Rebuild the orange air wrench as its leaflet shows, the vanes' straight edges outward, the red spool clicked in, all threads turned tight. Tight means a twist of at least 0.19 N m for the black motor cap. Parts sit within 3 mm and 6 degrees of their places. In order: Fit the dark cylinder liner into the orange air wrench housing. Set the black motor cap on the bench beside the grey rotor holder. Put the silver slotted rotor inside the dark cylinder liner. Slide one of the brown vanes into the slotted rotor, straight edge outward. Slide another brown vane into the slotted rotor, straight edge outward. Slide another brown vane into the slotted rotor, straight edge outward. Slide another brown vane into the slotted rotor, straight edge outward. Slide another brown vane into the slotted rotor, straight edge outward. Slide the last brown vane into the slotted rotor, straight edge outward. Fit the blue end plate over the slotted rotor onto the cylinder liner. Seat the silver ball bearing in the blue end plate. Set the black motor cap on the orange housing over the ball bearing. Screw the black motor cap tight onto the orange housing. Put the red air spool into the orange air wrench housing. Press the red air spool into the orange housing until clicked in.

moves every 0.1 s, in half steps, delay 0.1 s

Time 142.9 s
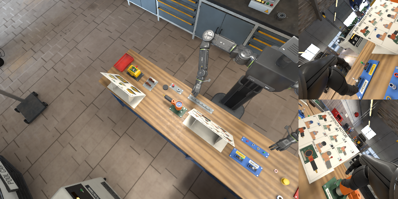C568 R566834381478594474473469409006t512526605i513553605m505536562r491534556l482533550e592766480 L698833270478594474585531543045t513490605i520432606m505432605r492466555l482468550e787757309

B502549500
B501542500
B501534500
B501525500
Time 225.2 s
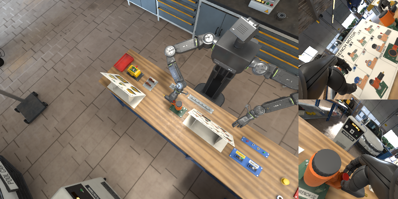C568 R514850380500600500423500436017t513524604i520552605m505553606r492534555l482533549e510778463 L634833317478594474585531542034t512484604i520438606m506438605r491466555l482467550e725759356

R501496503i499493498m499493497l501500498
Rr500500498l501500498
R499494502r500500498l500500498
R501492503r500500498l500500498
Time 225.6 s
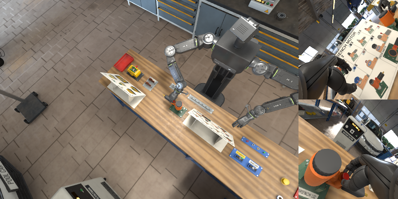C568 R514850380500600500423500436015t513525604i520552605m505552605r492534551l483533546e510778463 L634833317478594474585531542034t512484604i520438606m506438605r491466555l482467550e725759356

hold
R501494503r500500498l500501498
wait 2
Rt500507499i499497499m500497499
Rt500499500i499500500m500499500r500500501l500499501
Ri500501500m500501500
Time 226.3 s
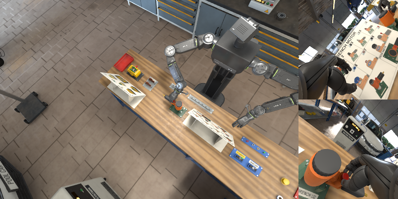C568 R514850380500600500423500436015t513524604i521552605m505552605r492534549l482534544e509778463 L634833317478594474585531542034t512484604i520438606m506438605r491466555l482467550e725759356

Rt500499500i500502500m500502500
Rt500498500i500502500m500503500
Rt500497500i500503500m500503500
Rt500493500i500508500m500508500r500500502l500500501
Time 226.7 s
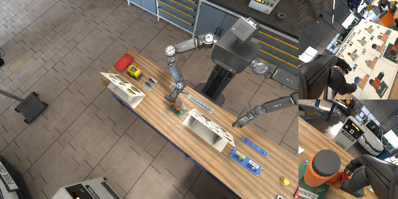C568 R514849380500600500423500436022t513521604i520555606m505556606r492534550l482533545e509777463 L634833317478594474585531542034t512484604i520438606m506438605r491466555l482467550e725759356

Rt500495500r500500503l500500502
Rr500500503l500500502
Rm501502500r500500503
Rl500500501
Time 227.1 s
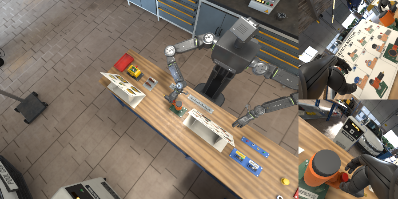C568 R514849380500600500423500436033t513516604i520562606m505563606r492534554l482533547e509778463 L634833317478594474585531542034t512484604i520438606m506438605r491466555l482467550e725759356

Rl500500501
R501498503r500500502l500500501
R501496503l501500501
R501484503l501500502
R501468503l500500502
R500450507499498502500l500500501
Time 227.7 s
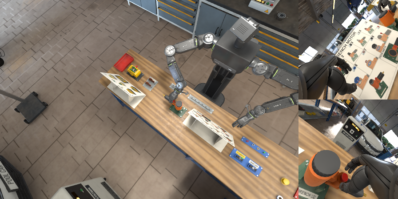C568 R514847380500600500423500436034t513516604i520562606m506563606r492534556l482532549e509777463 L634833317478594474585531542034t512484604i520438606m506438605r491466555l482467550e725759356

R499440516499494504500l500500501
R493440541496484509500e491462554
R486450577495474516500
R477466609491466518500
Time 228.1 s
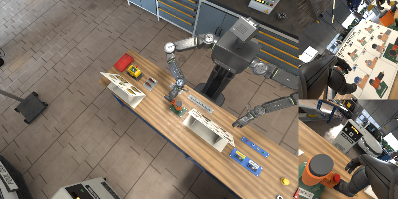C568 R512838385495600498428495430034t513516604i520562606m506563606r492534556l482532550e508771471 L634833317478594474585531542034t512484604i520438606m506438605r491466555l482467550e725759356

R475478630489462521500
R473488637489460521500
R474492638486458522500
R474494636486458522500
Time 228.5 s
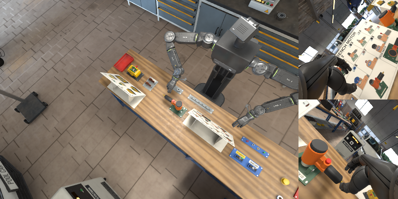C568 R508835406484598489447482417034t513516604i520562606m506563606r492534556l482532550e513769499 L634833317478594474585531542034t512484604i520438606m506438605r491466555l482467550e725759356

R475492634485460519500
R478492619485464516500
R482494598488472511500
R488496566490480508500
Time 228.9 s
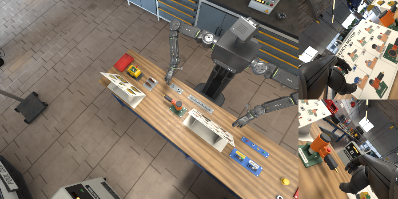C568 R504834425478595477467470410034t513516604i520562606m506563606r492534556l482532550e527765523 L634833317478594474585531542034t512484604i520438606m506438605r491466555l482467550e725760355

R493498536
hold
hold
hold
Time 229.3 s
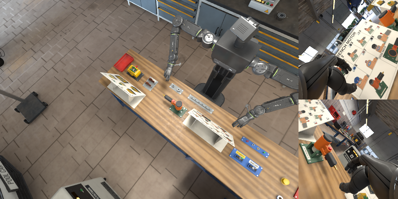C568 R503833429478594473472468409034t513516604i520562606m506563606r492534556l482532550e530764527 L634833317478594474585531542034t512484604i520438606m506438605r491466555l482467550e725760355

hold
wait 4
R503500499
hold
hold
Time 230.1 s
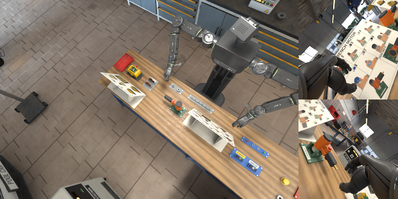C568 R503834429478594474472468409034t513516604i520562606m506563606r492534556l482532550e530764526 L634833317478594474585531542034t512484604i520438606m506438605r491466555l482467550e725760355

hold
hold
R501498503
hold
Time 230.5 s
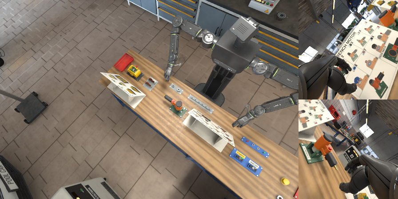C568 R503834429478594474472468410034t513516604i520562606m506563606r492534556l482532550e530764526 L634833317478594474585531542034t512484604i520438606m506438605r491466555l482467550e725760355

hold
hold
hold
hold
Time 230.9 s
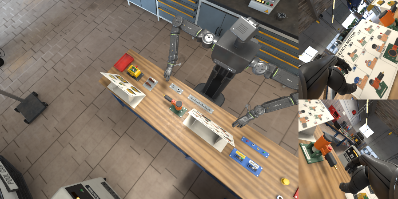C568 R503833429478594474472468410034t513516604i520562605m506563606r492534556l482532550e530764527 L634833317478594474585531542034t512484604i520438606m506438605r491466555l482467550e725760355

done
